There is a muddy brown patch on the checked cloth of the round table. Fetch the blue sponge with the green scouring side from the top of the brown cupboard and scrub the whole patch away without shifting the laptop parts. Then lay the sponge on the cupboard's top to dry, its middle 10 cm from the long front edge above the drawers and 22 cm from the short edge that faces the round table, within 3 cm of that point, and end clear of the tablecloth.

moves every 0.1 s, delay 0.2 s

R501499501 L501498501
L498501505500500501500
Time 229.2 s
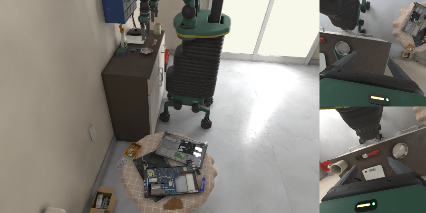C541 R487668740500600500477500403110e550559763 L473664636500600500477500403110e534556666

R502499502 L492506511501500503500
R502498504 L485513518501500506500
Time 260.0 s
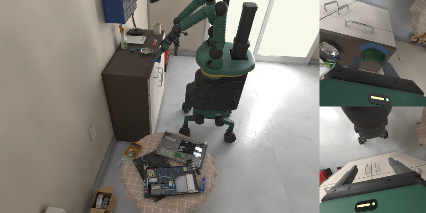C541 R535725693500600500485500401110e598614713 L491702628444583507487500401063e600611622

hold
hold
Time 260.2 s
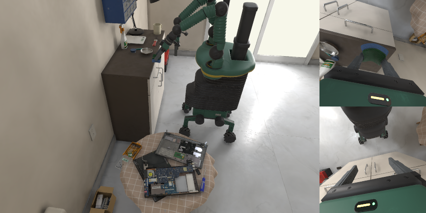C541 R536725692500600500485500401110e598614713 L492702627444583507487500401063e600611622

hold
hold
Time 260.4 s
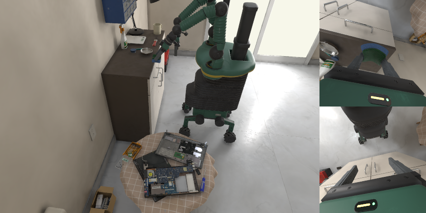C541 R535725692500600500485500401110e598614713 L491702628444583508487500401063e600611622

L495500506
L488503513
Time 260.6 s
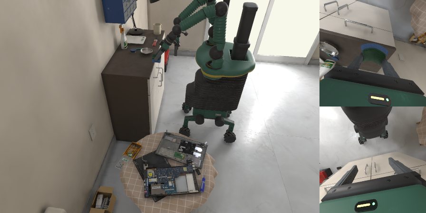C541 R535725692500600500485500401110e598614713 L491702628444583508487500401063e600611622

L480506520
L473507525500501501500
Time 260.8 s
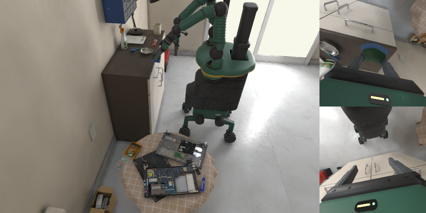C541 R536725692500600500485500401110e598614713 L490703629444583508487500401063e599611622

L469508529
L468509531
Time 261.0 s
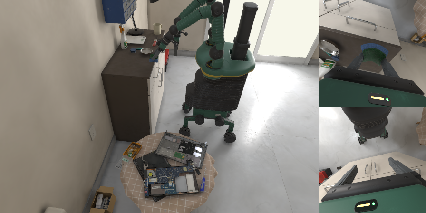C541 R535725692500600500485500401110e598614713 L485704634444583508487500401063e594611623

L467509532500501501500
L467510531
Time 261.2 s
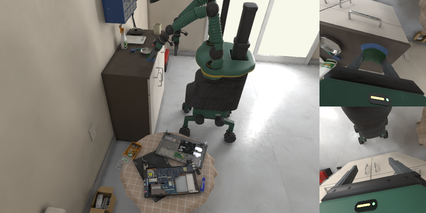C541 R535725692500600500485500401110e598614713 L478707640444583508486500401063e587613626

L471512528
L477515523
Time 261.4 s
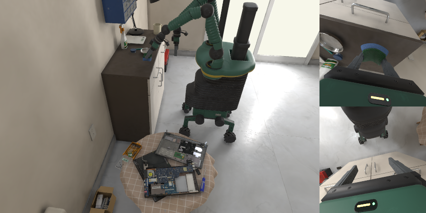C541 R535725692500600500485500401110e598614713 L470709647444583508485500401063e579616629

L486517514
L494518507
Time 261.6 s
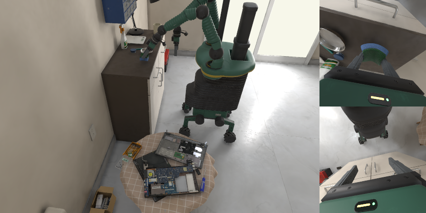C541 R535725692500600500485500401110e598614713 L464713653444583508485500401063e572619633

L498516502500500502500
L500513500
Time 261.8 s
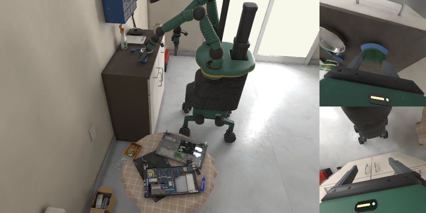C541 R535725693500600500485500401110e598614713 L462717655444583508485500401063e568622636

L501508499
hold
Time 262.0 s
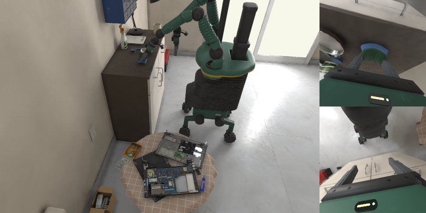C541 R535725692500600500485500401110e598614713 L461721656443582508485500401063e566623637

hold
L501499500
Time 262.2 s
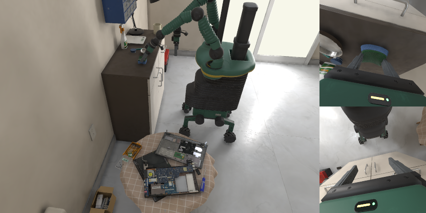C541 R536725693500600500485500401110e598614713 L461722656443582508485500401063e565624637

L501499500500500499540
L501500500500501499540
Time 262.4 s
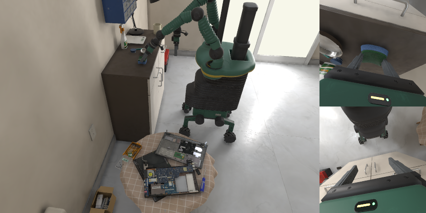C541 R535725692500600500485500401110e598614713 L461722656443582508485500401063e565624637

L502499499500501499540
L505492499500500500500
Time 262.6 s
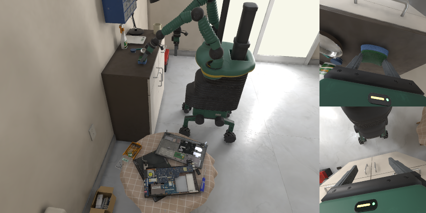C541 R535725693500600500485500401110e598614713 L461722656443582508485500401075e565624637

L510484499500500500511
L514475499
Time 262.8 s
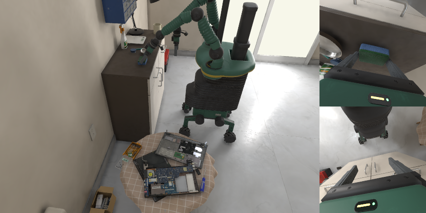C541 R535725692500600500485500401110e598614713 L462722655444582509485500401104e565624636

L517469498
L520464497
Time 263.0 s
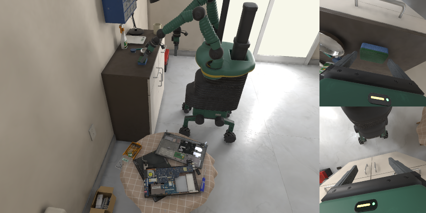C541 R535725692500600500485500401110e598614713 L464718655444582509485500401108e567622636

L522462496
L521464497
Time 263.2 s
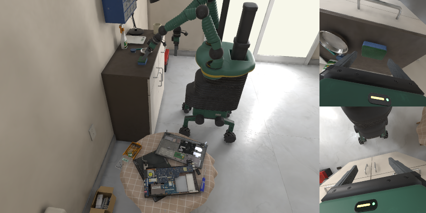C541 R535725692500600500485500401110e598614713 L468711655444582509484500401108e572619634

L518469498
L513477499
